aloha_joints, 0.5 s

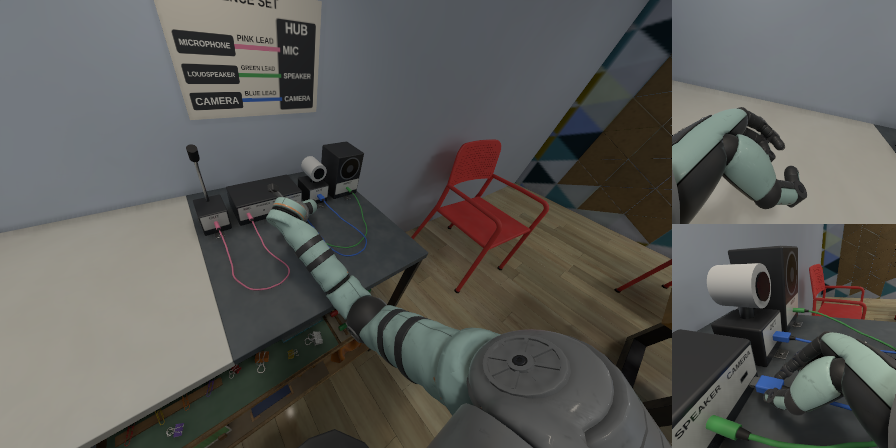R joints 47 12 -1 82 -3 -100 145, 684 -307 42, 74 -3 -67, -4 -100 0, 5, tips 13 27 105, 13 52 106, 5 38 53. L joints 5 52 30 127 88 -76 88, 476 357 171, 41 -71 -58, -87 -49 -1, 13, tips 14 -21 90, 14 -58 92, 5 -37 62. Torso joints 186. Base. Head -34 32. Camera 172 -49 492, 59 -47 -66, -55 -83 11
[0.094, 0.914, 0.528, 2.216, 1.536, -1.333, 1.545, 0.17, 0.014, -0.021, 0.090, 0.014, -0.058, 0.092, 0.005, -0.037, 0.062, 0.826, 0.210, -0.023, 1.439, -0.054, -1.740, 2.532, 0.06, 0.013, 0.027, 0.105, 0.013, 0.052, 0.106, 0.005, 0.038, 0.053, 0.186, 0.000, 0.000, 0.000, -0.591, 0.558]

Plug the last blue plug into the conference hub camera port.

[0.095, 0.914, 0.528, 2.215, 1.536, -1.333, 1.544, 0.17, 0.014, -0.021, 0.090, 0.014, -0.058, 0.092, 0.005, -0.037, 0.062, 0.827, 0.213, -0.023, 1.434, -0.052, -1.735, 2.530, 0.00, 0.013, 0.034, 0.103, 0.014, 0.045, 0.104, 0.005, 0.037, 0.053, 0.186, 0.000, 0.000, 0.000, -0.588, 0.558]
